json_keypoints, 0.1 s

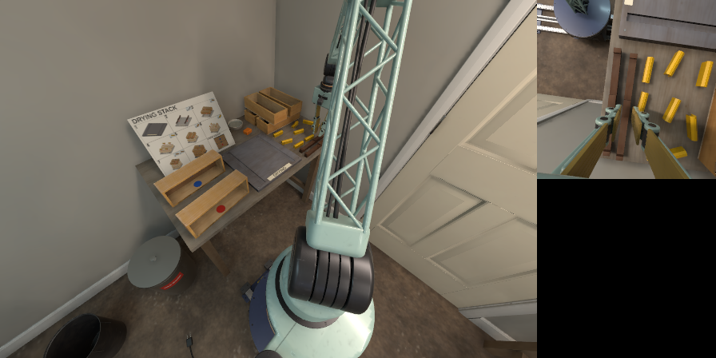R 478 -671 77, 0 1 -100, 100 0 0, 27. Base. Camera 36 156 690, 47 -45 -76, -69 -72 0
{"arm": {"points": [478.5, -671.4, 197.2, 455.1, -670.6, 77.2, 501.6, -670.8, 77.2]}, "base": [0.0, 0.0, 0.000]}

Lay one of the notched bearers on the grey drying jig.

{"arm": {"points": [478.7, -670.8, 196.6, 455.1, -670.3, 76.7, 501.6, -670.4, 76.6]}}
